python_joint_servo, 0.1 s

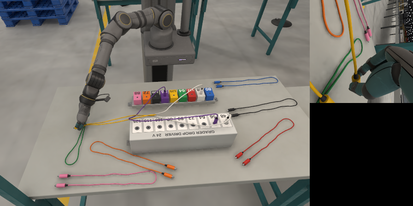R joints 57 75 46 57 90 -26 -168, 593 -401 52, -4 -48 -88, 99 -13 3, 2, tips 13 29 104, 15 49 105, 5 38 53. Torso joints 583. Base. Camera 1148 -104 748, -69 4 -72, 7 100 -1
arm.servo_j([1.002, 1.308, 0.804, 0.991, 1.567, -0.460, -2.924])
arm.gripper.move(0.002)
arm.move_thumb(0.013, 0.029, 0.104)
arm.move_index(0.015, 0.049, 0.105)
arm.move_middle(0.005, 0.038, 0.053)
torso.move(0.583)
base.move(0.000, 0.000, 0.000)

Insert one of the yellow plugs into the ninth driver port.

arm.servo_j([1.012, 1.282, 0.823, 1.007, 1.592, -0.485, -2.937])
arm.gripper.move(0.000)
arm.move_thumb(0.017, 0.043, 0.099)
arm.move_index(0.016, 0.035, 0.099)
